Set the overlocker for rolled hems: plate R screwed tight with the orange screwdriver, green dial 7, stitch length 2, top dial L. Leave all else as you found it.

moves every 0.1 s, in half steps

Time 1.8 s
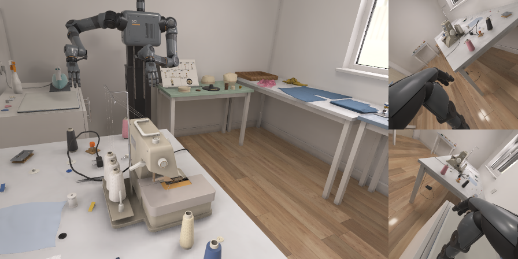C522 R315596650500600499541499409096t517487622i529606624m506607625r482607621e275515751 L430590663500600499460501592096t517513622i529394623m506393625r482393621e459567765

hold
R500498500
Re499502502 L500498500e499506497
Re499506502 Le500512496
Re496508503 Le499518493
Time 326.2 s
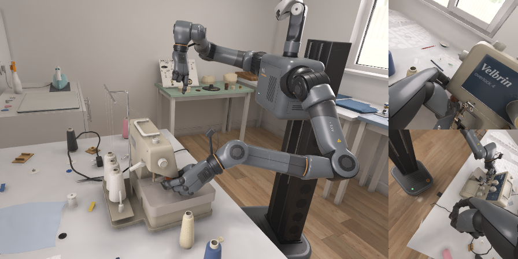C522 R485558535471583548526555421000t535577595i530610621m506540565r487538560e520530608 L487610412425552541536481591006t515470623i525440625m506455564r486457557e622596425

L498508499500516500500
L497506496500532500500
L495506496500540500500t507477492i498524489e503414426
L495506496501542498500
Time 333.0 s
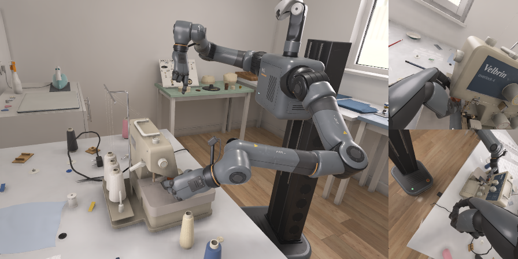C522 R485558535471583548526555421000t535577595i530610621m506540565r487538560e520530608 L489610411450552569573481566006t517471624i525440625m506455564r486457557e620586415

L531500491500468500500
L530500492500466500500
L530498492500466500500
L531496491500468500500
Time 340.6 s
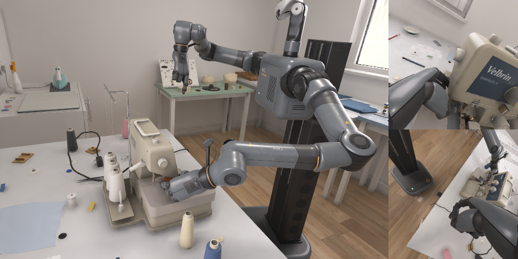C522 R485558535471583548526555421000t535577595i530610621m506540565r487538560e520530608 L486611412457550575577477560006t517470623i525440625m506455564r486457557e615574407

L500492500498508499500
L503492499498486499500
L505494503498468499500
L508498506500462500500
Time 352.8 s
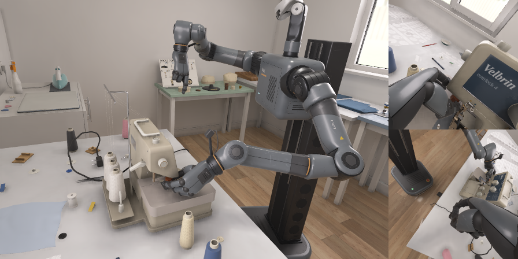C522 R485558534471583548526555421000t535577595i530610621m506540565r487538560e520530608 L488611413425550543536477590006t516470623i525440625m506455564r486457557e622592421

L499502502
hold
hold
L499504502t508476492
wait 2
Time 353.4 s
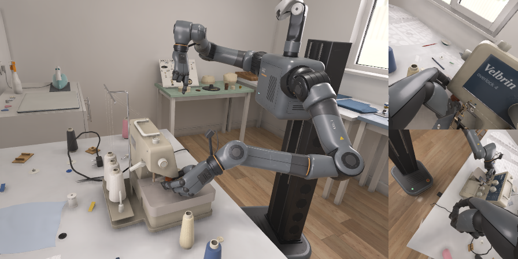C522 R485558534471583548526555421000t535577595i530610621m506540565r487538560e520530608 L488611413425550542536477591006t517470623i525440625m506455564r486457557e622592421

L499504502
hold
hold
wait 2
L497506501500504500500
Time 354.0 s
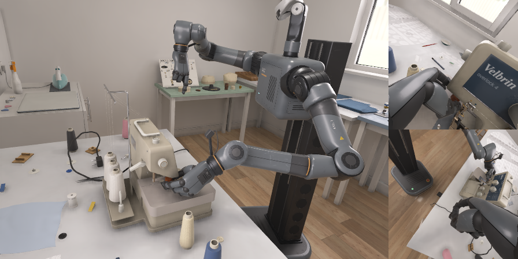C522 R485558534471583548526555421000t535577595i530610621m506540565r487538560e520530608 L488611413425550542536477591006t517470623i525440625m506455564r486457557e622592421

L496506500500516500500
L494506499501530498500e499436446
L493506497501538498500
L493506497501540498500t505477492i498524489
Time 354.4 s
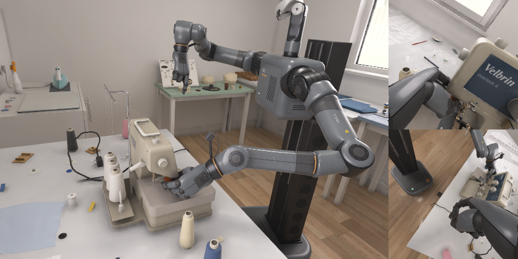C522 R485558534471583548526555421000t535577595i530610621m506540565r487538560e520530608 L487611412434550556552477582006t518470623i525439625m506455564r486457557e622581412

L494506499501538498500
L496506500500536500500
L497506496498530499500e444374460
L498504490499522497500e457416479
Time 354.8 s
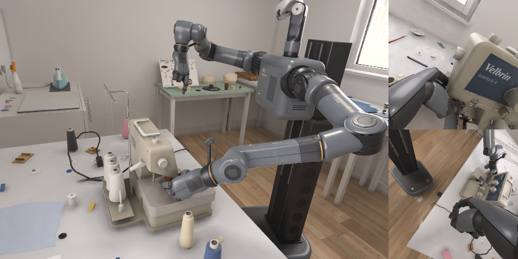C522 R485558534471582548526555421000t535577595i530610621m506540565r487538560e520530608 L486611413449550570570477568006t518470623i525439625m506455564r486457557e614555401

L497504492499518497500e474476494
L498504499500520500500t502476492
L500498500500516500500
L500494500
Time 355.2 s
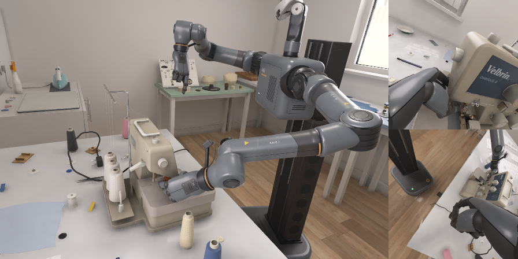C522 R485558535471583548526555421000t535577595i530610621m506540565r487538560e520530608 L486611412460550577579477557006t518470624i525440625m506455564r486457557e611556400

L499494502498496499500
L499496502498490499500
L502498501500486500500e492450494
L503498499500486500500
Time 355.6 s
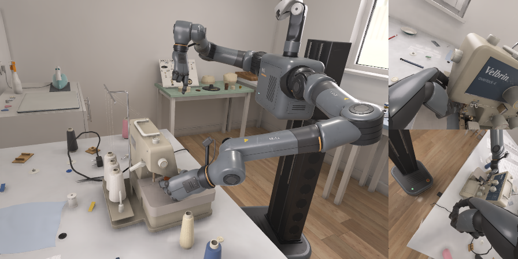C522 R485558535471583548526555421000t535577595i530610621m506540565r487538560e520530608 L486611412456551574576477561006t516470623i525440625m506455564r486457557e610549399

L503498499500488500500e503476499
L502500505500488500500
L504502511502480501500
L504500506502468501500
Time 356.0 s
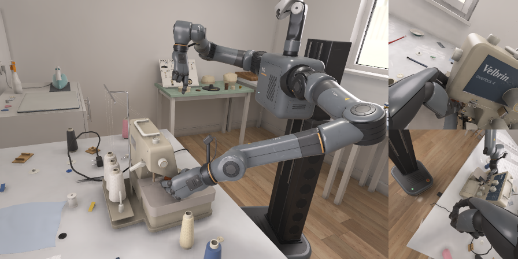C522 R484558534471583548526555421000t535577595i530610621m506540565r487538560e520530608 L486611414449551569569476569006t516470623i525440625m506455564r486457557e615554401

L506498496499460502500
L505496498499460502500
L504500502499460502500
L502502505500462500500
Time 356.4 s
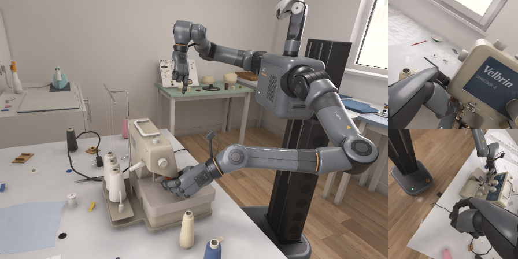C522 R485558534471583548526555421000t535577595i530610621m506540565r487538560e520530608 L487611412430550551546477586006t516470623i525440625m506455564r486457557e623582413

L500504504500474500500
L498506504
L497508501500512500500
L496508498500530500500
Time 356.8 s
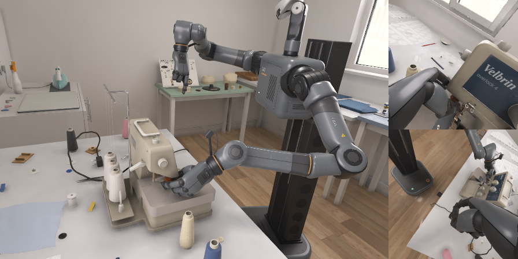C522 R485558534471583548526555421000t535577595i530610621m506540565r487538560e520530608 L487611412426550545539477589006t516470623i525440625m506455564r486457557e622588417

L495508497498538499500
L495508497498540499500t507476491i498523490e482394431
L494506499501540498500e464372432
L493508501501540498500
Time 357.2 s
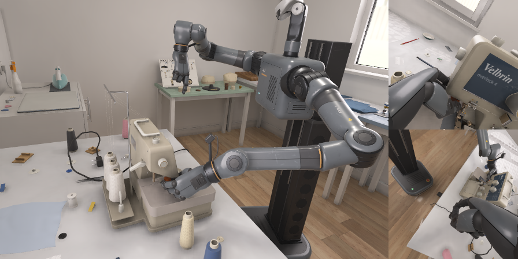C522 R485558534471583548526555421000t535577595i530610621m506540565r487538560e520530608 L486611413442550564562477575006t516470623i525440625m506455564r486457557e619567404

L494508504501534498500e432352461
Re500502500 L497506496499520497500e436382480
R496502503 L499506488497510496500
L500504487498508499500e489496499
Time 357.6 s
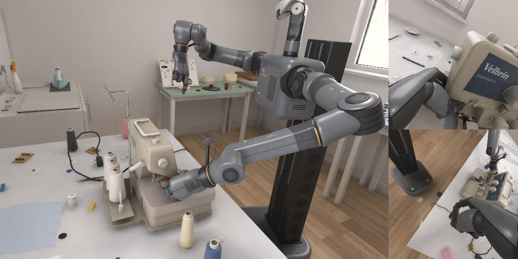C522 R485558535471583548526555421000t535577595i530610621m506540565r487538560e520530608 L486612413453550573574477564006t517470623i525440625m506455564r486457557e607544399

L501504494500512500500
L503504495500514500500t503476492
L503500495501510498500
L504496497
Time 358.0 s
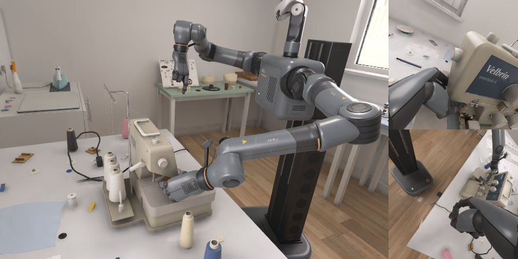C522 R485558535471583548526555421000t535577595i530610621m506540565r487538560e520531608 L486611413460550577579477557006t517470623i525440625m506455564r486457557e609550399

L501494498498500499500
R501500498 L501494498498494499500
L500498500498490499500
L501500498498488499500
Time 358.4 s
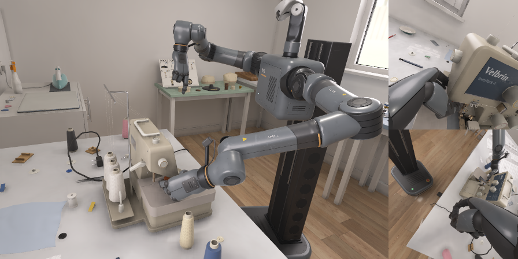C522 R485558534471583548526555421000t535577595i530610621m506540565r487538560e520531608 L486611412457551575577477560006t516470623i525440625m506455564r486457557e608545399

Re499500502 L503498504500488500500e496468500
Re499500502 L502500510502490501500e515512501
L503502508502488501500
L504500502502478501500
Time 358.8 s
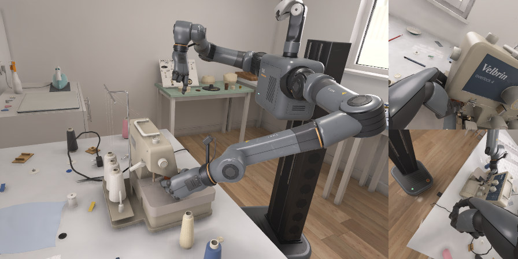C522 R485558534471583548526555421000t535577595i530610621m506540565r487538560e520531608 L486611414452551571572476565006t516470623i525440625m506455564r486457557e611548399

L506496496499468502500
L507496495499462502500
L505498498499458502500
L503500504499460502500
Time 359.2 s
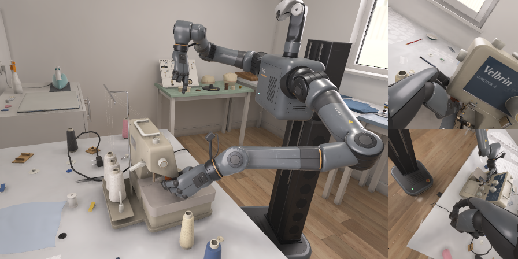C522 R485558534471583548526555421000t535577595i530610621m506540565r487538560e520531608 L487610412435551556552476582006t515470623i525440625m506455564r486457557e622576409

L501502507499462502500
L499504506500474500500t507476492
L498508504500490500500
L497508501498512499500
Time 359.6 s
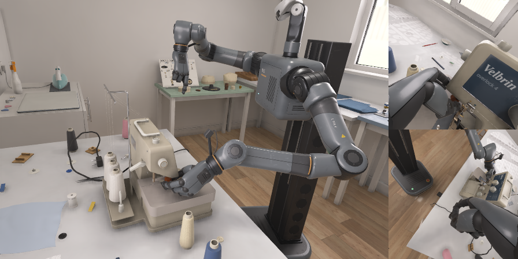C522 R485558534471583548526555421000t535577595i530610621m506540565r487538560e520531608 L487611412425550543536477590006t516470623i525440625m506455564r486457557e622589418

L496506498500530500500
L495506497500538500500e495410442
L495506497500540500500
L494506499501540498500
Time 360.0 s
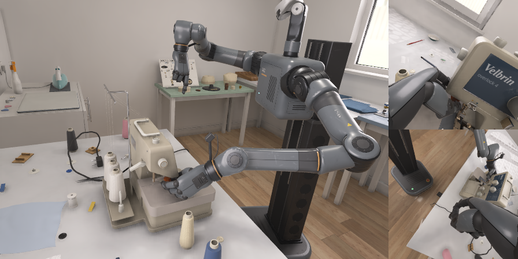C522 R485557534471583548526555421000t535577595i530610621m506540565r487538560e520530608 L487611413435550557554477581006t517470623i525440625m506455564r486457557e621573407

R499502502 L495506502501540498500
L498504495498526499500
hold
hold
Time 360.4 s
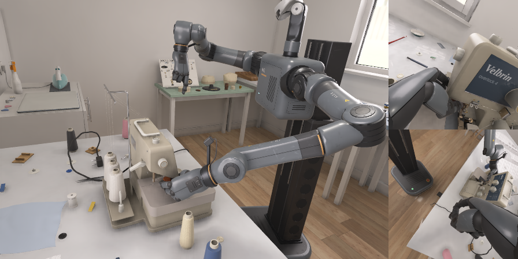C522 R485558535471583548526555421000t535577595i530610621m506540565r487538560e520531608 L486611413449550570570478567006t517470623i525440625m506455564r486457557e613552400

R501498498 L504502497
hold
hold
L500504500e500502500
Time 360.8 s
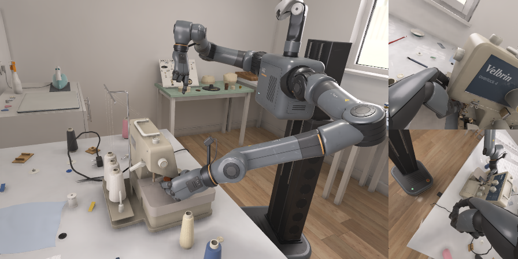C522 R485558535471583548526555421000t535577595i530610621m506540565r487538560e520530608 L486611412449550570570477567006t517470623i525440625m506455564r486457557e613551400

Le507520503
Le512542508
Le518558513
Lt504476492e518566518
